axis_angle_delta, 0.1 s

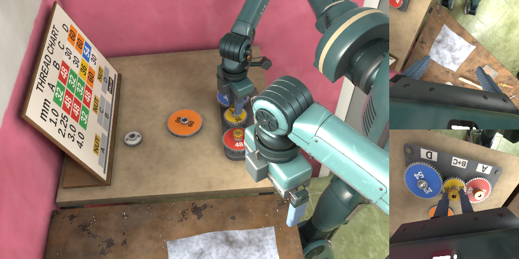R 251 -393 86, 0 0 -100, -2 100 0, 26. L 416 12 349, 0 0 -100, 0 100 0, 110. Base. Camera 665 317 979, -24 -59 -77, -89 45 -7

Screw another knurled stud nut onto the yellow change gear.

right position: 0.0 0.0 -0.5; rotation: -0.70 -0.16 -0.70 0.1; gripper: 1.7
